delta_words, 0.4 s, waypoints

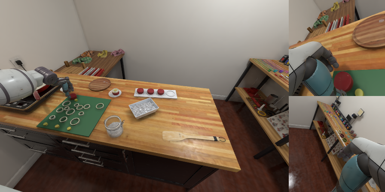R 644 217 146, 0 100 0, 85 0 53, 119, tips 21 -14 152, 30 130 154, 6 130 155. L -587 560 678, 0 100 -1, 31 -1 -95, 67, tips 21 -14 154, 30 -102 155, 6 -101 155. Base. Head 12 41. Camera 1525, 0 66 75, 100 0 0

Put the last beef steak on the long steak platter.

R away 1t500500500 L down 27t500500500i500500500m500500500 B500500500
